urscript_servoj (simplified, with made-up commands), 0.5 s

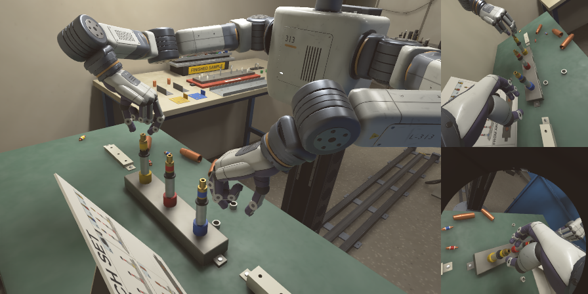R joints 81 19 -67 56 110 -108 -94, 581 -104 192, 0 0 -100, -73 68 0, 29, tips 15 24 125, 24 69 126, 6 69 125, -10 40 66, -22 39 60. L joints 91 55 -92 91 114 -59 -41, 573 219 172, 0 0 -100, -35 94 0, 29, tips 15 -25 124, 24 -69 125, 6 -69 125, -10 -41 66, -21 -39 60. Torso joints 689. Base. Camera 879 488 502, -60 -64 -48, -75 66 7
right: servoj([1.4202, 0.3392, -1.1696, 0.9787, 1.9161, -1.8812, -1.6362])
right: rq_move(177)
right: set_thumb([0.015, 0.024, 0.125])
right: set_index([0.024, 0.069, 0.126])
right: set_middle([0.006, 0.069, 0.125])
right: set_ring([-0.010, 0.040, 0.066])
right: set_little([-0.022, 0.039, 0.060])
left: servoj([1.5916, 0.9660, -1.6054, 1.5906, 1.9854, -1.0338, -0.7075])
left: rq_move(178)
left: set_thumb([0.015, -0.025, 0.124])
left: set_index([0.024, -0.069, 0.125])
left: set_middle([0.006, -0.069, 0.125])
left: set_ring([-0.010, -0.041, 0.066])
left: set_little([-0.021, -0.039, 0.060])
set_torso([0.689])
set_base([0.000, 0.000, 0.0000])

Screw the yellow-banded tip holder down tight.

right: servoj([1.3896, 0.3446, -1.1730, 0.9856, 1.8978, -1.8597, -1.6527])
right: rq_move(214)
right: set_thumb([0.016, 0.038, 0.122])
right: set_index([0.023, 0.063, 0.124])
right: set_middle([0.006, 0.064, 0.124])
right: set_ring([-0.010, 0.040, 0.064])
right: set_little([-0.021, 0.040, 0.058])
left: servoj([1.5923, 0.9661, -1.6059, 1.5913, 1.9842, -1.0332, -0.7061])
left: set_thumb([0.015, -0.024, 0.124])
left: set_ring([-0.010, -0.040, 0.066])
left: set_little([-0.022, -0.039, 0.059])
